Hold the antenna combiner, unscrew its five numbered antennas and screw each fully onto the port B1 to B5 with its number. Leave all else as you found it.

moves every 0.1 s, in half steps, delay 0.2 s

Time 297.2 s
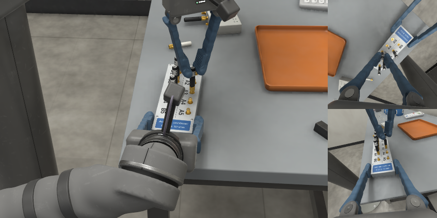C539 R501645420513542590599500485069e411639364 L509632440500600500408500460008e533527510

L498500499500362500500
L498500499500358500500
L498500499500358500500
L498500499500358500500
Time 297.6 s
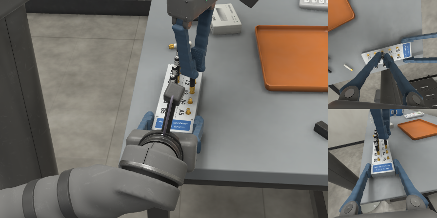C539 R501645420513542590599500485069e411639363 L509632440501600500464500407008e534529510

L500500500500358500500
L498500499499358502500
L498500499499358502500e507518508
L498500499500358500500
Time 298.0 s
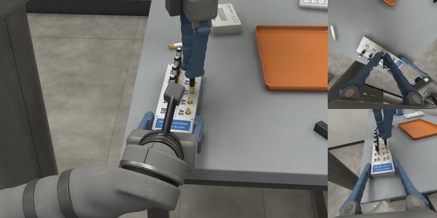C539 R501645420513542590599500485069e411639363 L509632440500600500547500412008e535533512

L498500499500358500500
L498500499500358500500
L500500500500358500500
L500500500500356500500
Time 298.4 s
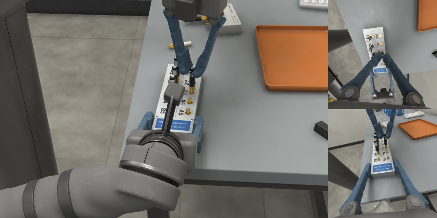C539 R500645420513542590599500485069e411639363 L509632440500600500597500477008e536536513

L501500498500356500500
L501500498500358500500
L501500498500358500500
L500500500500358500500e505526506
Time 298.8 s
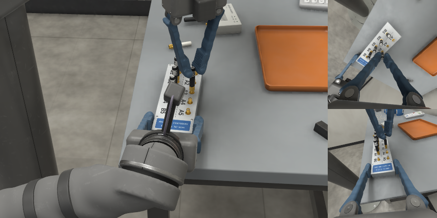C539 R501645420513542590599500485069e411639363 L509632440500600500574500567008e538541514

L500500500500358500500
L500500500500358500500
L500500500500358500500
L500498500500358500500
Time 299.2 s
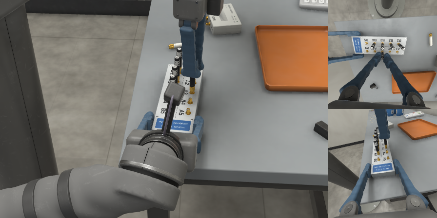C539 R501645420513542590599500485069e411639363 L509632440500600500508500600008e539546516

L500498500500366500500
L500500500500404500500
hold
hold
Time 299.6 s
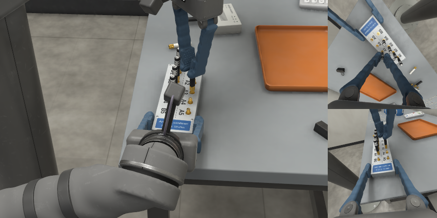C539 R501645420513542590599500485069e411639363 L509632440500600500435500576008e539552517

hold
hold
L500500500500500500510
L500500500500500500505
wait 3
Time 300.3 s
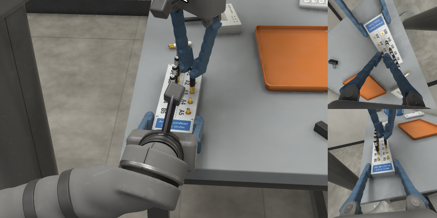C539 R501645420513542590599500485069e411639363 L509632440500600500430500572010e540553517

hold
L500500500500508500500
L500500500500548500500
L500500500500592500500
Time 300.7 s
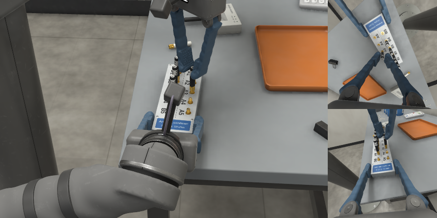C539 R501645420513542590599500485069e411639363 L509632440500600500430500572013e539553517

L500500500500626500500e495462494
L500500500500638500500
L500498500500642500500
L500498500500642500500
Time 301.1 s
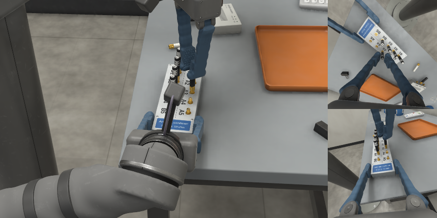C539 R501645420513542590599500485069e411639363 L509632440500600500478500597013e539547516

L500500500500642500500
L500500500500642500500
L500500500500642500500
L500500500500642500500
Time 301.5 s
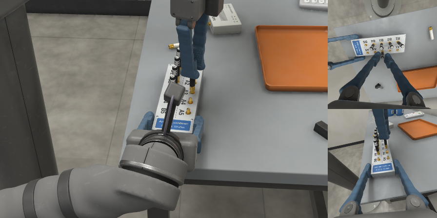C539 R501645420513542590599500485069e411639363 L509632440500600500559500581013e538542515

L500500500500642500500
L500500500500642500500e492468491
L500500500500642500500
L500500500500642500500
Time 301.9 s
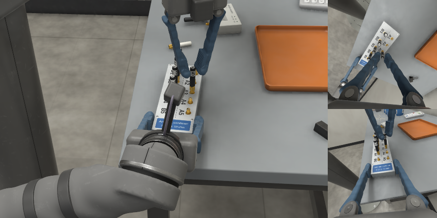C539 R501645420513542590599500485069e411639363 L509632440500600500600500508013e537537513

L500500500502642501500
L500498500502642501500
L500498500500642500500
L500500500500642500500
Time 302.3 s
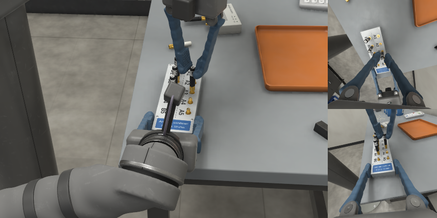C539 R501645420513542590599500485069e411639363 L509632440500600500571500430013e535533512

L500500500500644500500
L500500500502642501500
L500500500500642500500
L500500500500642500500
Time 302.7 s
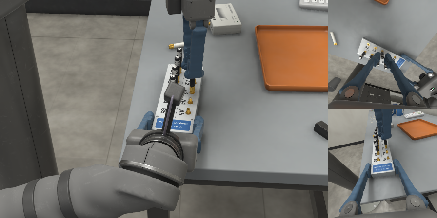C539 R501645420513542590599500485069e411639363 L509632440500600500483500401013e534530511

L500500500500642500500
L500500500500634500500
L500500500500594500500
L500500500500550500500
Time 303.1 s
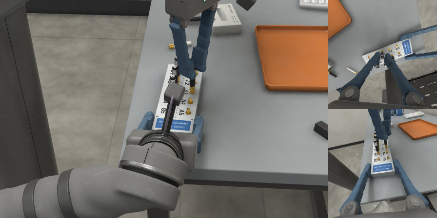C539 R501645420513542590599500485069e411639363 L509632440500600500420500439013e533527510

hold
hold
hold
L500500500502500501487
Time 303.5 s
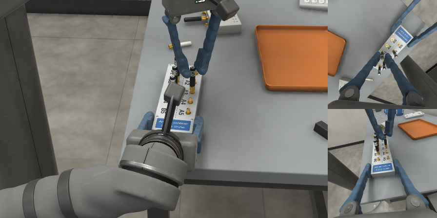C539 R501645420513542590599500485069e411639363 L509632440500600500405500467013e533527510

hold
hold
hold
hold
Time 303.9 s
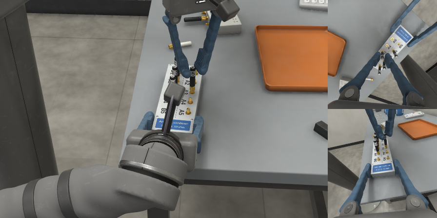C539 R501645420513542590599500485069e411639363 L509632440500600500405500467011e533527509

hold
L500500500498492499500
L500500500498452499500e500498500
L500500500500406500500
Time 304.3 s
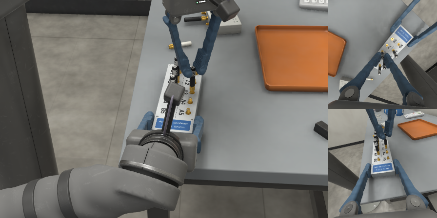C539 R501645420513542590599500485069e411639363 L509632440500600500406500467008e533527509

L500500500500372500500
L500500500500362500500
L500500500500358500500
L500500500500358500500
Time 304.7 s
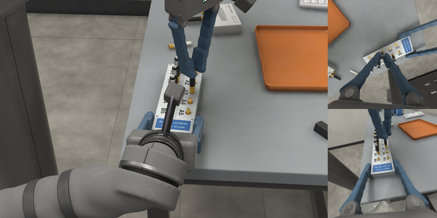C539 R501645420513542590599500485069e411639363 L509632440500600500445500417008e533528510

L500500500500358500500
L500500500500358500500
L498500499500358500500e506516505
L498500499500358500500e505516506
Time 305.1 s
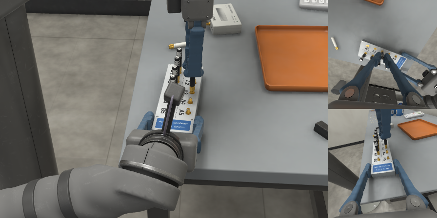C539 R501645420513542590599500485069e411639363 L509632440500600500527500404008e535531511

L498500499500358500500e505518506
L498500499500358500500e507522508
L500500500499358502500e507522510
L500500500500358500500e507524510
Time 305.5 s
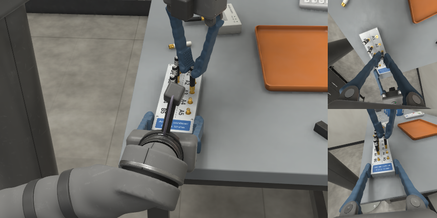C539 R501645420513542590599500485069e411639363 L509632440500600501594500467008e536534512

L500500500500358500500e508526509
L498500499500356500500e507528508
L500500500500356500500
L500500500500358500500
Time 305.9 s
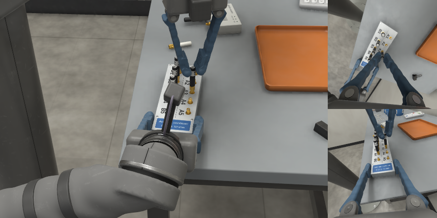C539 R501645420513542590599500485069e411639363 L509632440500600500591500541008e537539514

L500500500500358500500
L500500500500358500500
L500500500500358500500
L500500500500358500500
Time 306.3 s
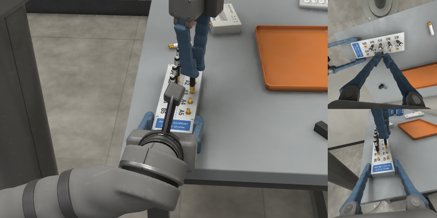C539 R501645420513542590599500485069e411639363 L509632440500600500529500596008e538544515

L500500500500358500500e504530505
L500500500500366500500
L500500500500404500500
hold
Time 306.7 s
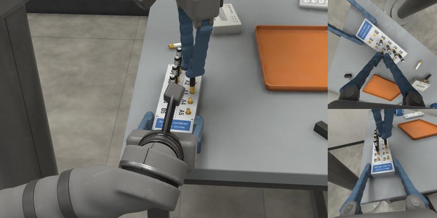C539 R501645420513542590599500485069e411639364 L509632440500600500447500585008e539550516

hold
hold
hold
L500500500500500500510
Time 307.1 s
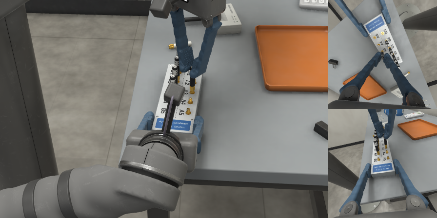C539 R501645420513542590599500485069e411639364 L509632440500600500430500572008e539551517

L500500500500500500505
hold
hold
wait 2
L500500500500508500500
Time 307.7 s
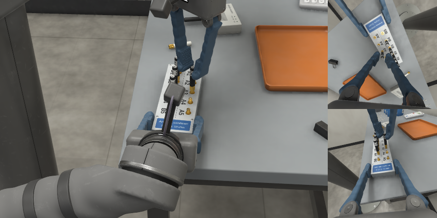C539 R501645420513542590599500485069e411639364 L509632440500600500430500572013e539551516

L500500500500548500500
L500500500500594500500
L500500500500626500500
L500498500500638500500
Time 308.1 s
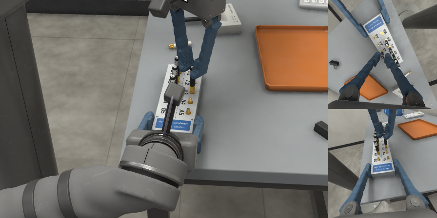C539 R501645420513542590599500485069e411639364 L509632440500600500442500581013e539550516

L500500500500642500500
L500500500500642500500
L500500500500642500500e493464492
L500500500500642500500e493464492
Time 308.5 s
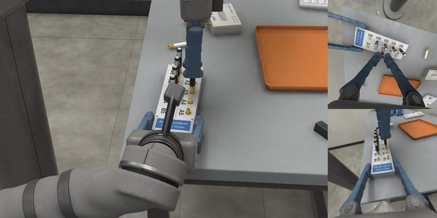C539 R501645420513542590599500485069e411639364 L509632440500600500531500595013e538544515

L500498500500642500500e493466492
L500500500502642501500e492472494
L500500500502642501500e492474494
L500500500499642502500e492474494
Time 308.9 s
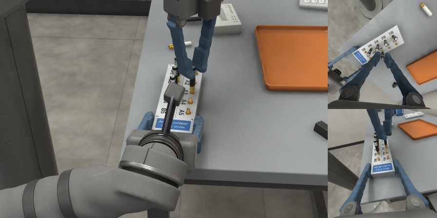C539 R501645420513542590599500485069e411639364 L509632440500600500592499539013e537539514

L500500500499642502500
L500500500500642500500
L500500500500642500500
L500498500500642500500
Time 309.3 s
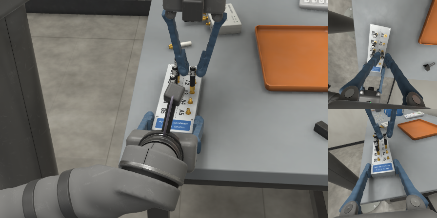C539 R501645420513542590599500485069e411639364 L509632440500600500590500456013e536534512

L500498500500642500500
L500500500500642500500
L500500500500642500500
L500500500502642501500
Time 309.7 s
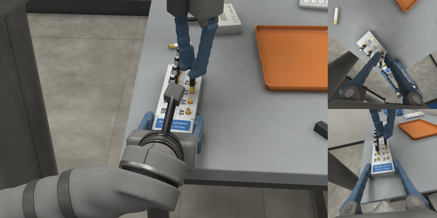C539 R501645420513542590599500485069e411639364 L509632440500600500536500407013e535531511

L500500500500642500500
L500500500500642500500
L500500500500642500500
L500500500500636500500
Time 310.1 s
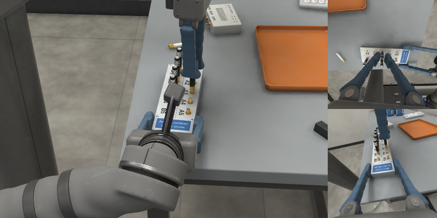C539 R501645420513542590599500485069e411639364 L509632440500600500453500412013e534528510

L500500500500596500500
hold
hold
hold
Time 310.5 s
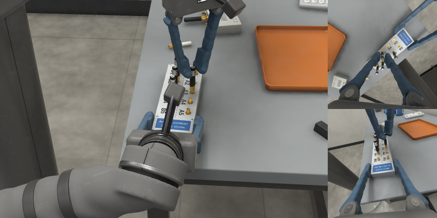C539 R501645420513542590599500485069e411639364 L509632440500600500407500464013e533527510

hold
L500500500500500500487
hold
hold
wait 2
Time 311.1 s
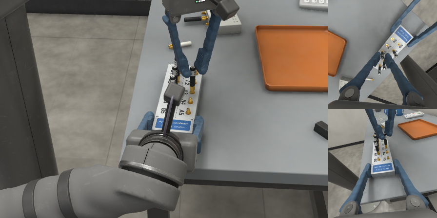C539 R501645420513542590599500485069e411639364 L509632440500600500406500467012e533527510

hold
L500500500500492500500
L500500500500452500500e500498497
L500500500502406501500
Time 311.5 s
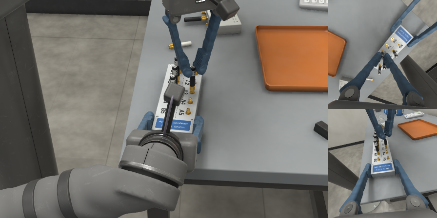C539 R501645420513542590599500485069e411639363 L509632440500600500407500464008e533527510

L500500500502374501500
L500500500500362500500
L500500500500358500500
L500500500500358500500
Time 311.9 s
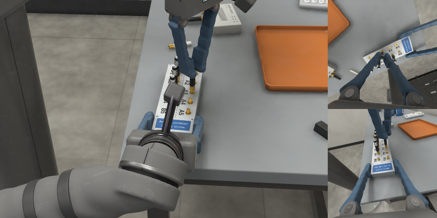C539 R501645420513542590599500485069e411639363 L509632440500600500445500417008e533528510

L500500500500358500500
L500500500500358500500
L500500500500358500500
L500500500500358500500e506516505
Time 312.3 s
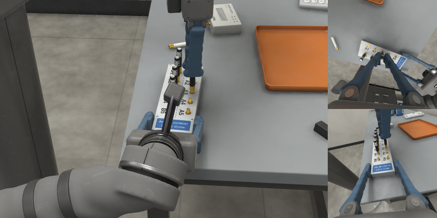C539 R501645420513542590599500485069e411639363 L509632440500600500537500407008e535531511

L500500500500358500500e505516506
L500500500500358500500e505516506
L500500500500358500500
L500500500500358500500
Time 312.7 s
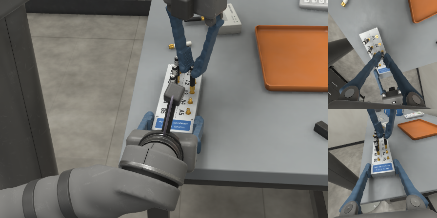C539 R501645420513542590599500485069e411639363 L509632440500600500590500457008e536534512

L500500500500358500500
L500500500500358500500
L500500500500358500500
L500500500500356500500
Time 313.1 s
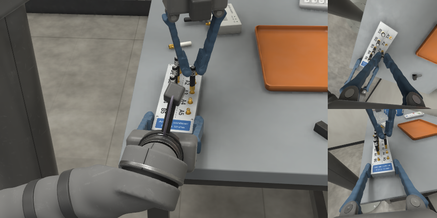C539 R501645420513542590599500485069e411639363 L509632440500600500591500540008e537539514

L500500500500356500500
L500500500500358500500e505526506
L500500500500358500500
L500500500500358500500
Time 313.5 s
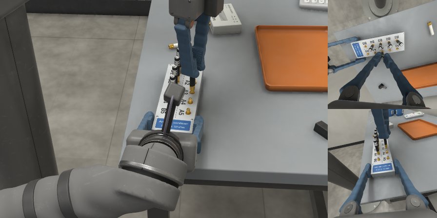C539 R501645420513542590599500485069e411639363 L509632440500600500518500598008e538544515

L500500500500358500500
L500500500500366500500
L500500500500406500500
L500500500500450500500
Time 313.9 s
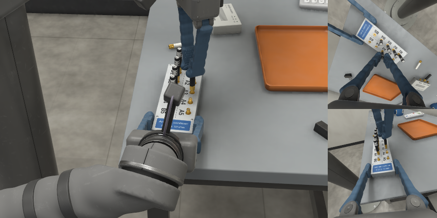C539 R501645420513542590599500485069e411639364 L509632440500600500447500585008e539550516

hold
hold
hold
L500500500500500500510
